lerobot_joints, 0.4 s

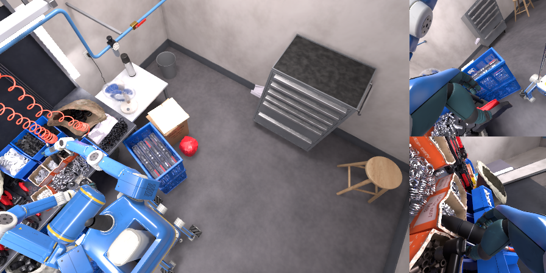R joints 77 12 -70 12 -39 32 80, 844 -21 114, 55 9 -83, 33 89 32, 47, tips 15 14 124, 22 76 125, 4 77 125. L joints 121 36 -141 119 64 13 32, 416 12 97, 0 0 -100, 3 100 0, 54, tips 15 -12 124, 21 -81 126, 4 -82 125. Torso joints 556. Base. Camera -360 -236 1559, 25 -33 -91, -81 -59 -1
{"right_j1.pos": 77.1, "right_j2.pos": 11.7, "right_j3.pos": -69.8, "right_j4.pos": 11.6, "right_j5.pos": -39.2, "right_j6.pos": 31.9, "right_j7.pos": 80.4, "right_grip.pos": 49, "right_thumb_x.pos": 15.0, "right_thumb_y.pos": 14.4, "right_thumb_z.pos": 124.3, "right_index_x.pos": 21.6, "right_index_y.pos": 76.4, "right_index_z.pos": 125.5, "right_middle_x.pos": 3.6, "right_middle_y.pos": 76.9, "right_middle_z.pos": 125.0, "left_j1.pos": 121.0, "left_j2.pos": 36.1, "left_j3.pos": -140.9, "left_j4.pos": 118.8, "left_j5.pos": 63.5, "left_j6.pos": 13.2, "left_j7.pos": 32.0, "left_grip.pos": 56, "left_thumb_x.pos": 15.3, "left_thumb_y.pos": -12.5, "left_thumb_z.pos": 124.3, "left_index_x.pos": 20.8, "left_index_y.pos": -81.4, "left_index_z.pos": 125.5, "left_middle_x.pos": 4.3, "left_middle_y.pos": -81.5, "left_middle_z.pos": 125.3, "t1.pos": 556.5, "forward.pos": 0.0, "left.pos": 0.0, "turn_left.pos": 0.0}

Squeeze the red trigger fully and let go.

{"right_j1.pos": 77.2, "right_j2.pos": 11.4, "right_j3.pos": -69.6, "right_j4.pos": 10.8, "right_j5.pos": -39.0, "right_j6.pos": 32.3, "right_j7.pos": 80.0, "right_grip.pos": 53, "right_thumb_x.pos": 15.1, "right_thumb_y.pos": 13.0, "right_thumb_z.pos": 124.3, "right_index_x.pos": 21.5, "right_index_y.pos": 79.3, "right_index_z.pos": 125.5, "right_middle_x.pos": 3.6, "right_middle_y.pos": 78.8, "right_middle_z.pos": 125.0, "left_j1.pos": 121.0, "left_j2.pos": 36.2, "left_j3.pos": -140.9, "left_j4.pos": 118.8, "left_j5.pos": 63.5, "left_j6.pos": 13.2, "left_j7.pos": 32.0, "left_grip.pos": 57, "left_thumb_x.pos": 15.5, "left_thumb_y.pos": -12.1, "left_thumb_z.pos": 124.4, "left_index_x.pos": 20.8, "left_index_y.pos": -81.4, "left_index_z.pos": 125.5, "left_middle_x.pos": 4.2, "left_middle_y.pos": -81.3, "left_middle_z.pos": 124.8, "t1.pos": 556.4, "forward.pos": 0.0, "left.pos": 0.1, "turn_left.pos": 0.0}
